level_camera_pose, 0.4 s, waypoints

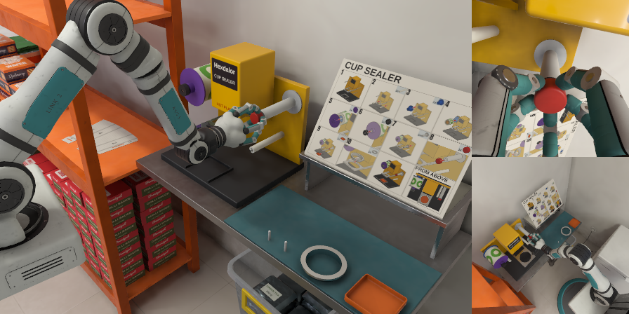R 57 569 1119, 71 1 71, 49 -72 -48, 31, tips 0 -24 145, 23 -8 145, 14 18 145, -14 19 145, -22 -8 145. Base. Camera 1619, 0 53 85, 100 0 0
R514642530571501571549428452031t500500500i500500500m500500500r500500500l500500500 B500500500

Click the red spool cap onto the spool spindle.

R515642531571501571549428452016t500522487i471507482m483476482r517476482l527510483
